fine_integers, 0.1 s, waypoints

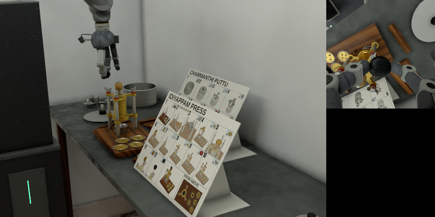R 237 -414 1055, 1 -1 -100, 84 -54 1, 32, tips 0 -30 175, 30 94 177, 0 25 178, -30 103 173. Base. Camera -1524 175 1437, 86 -42 -29, -44 -90 -3
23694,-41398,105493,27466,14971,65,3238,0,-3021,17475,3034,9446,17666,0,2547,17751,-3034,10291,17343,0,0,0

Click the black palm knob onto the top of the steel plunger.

17740,-43750,109027,27995,14404,-23,1793,0,-289,16412,3034,9438,17673,0,-1566,15756,-3034,10946,16913,-69,-1,0
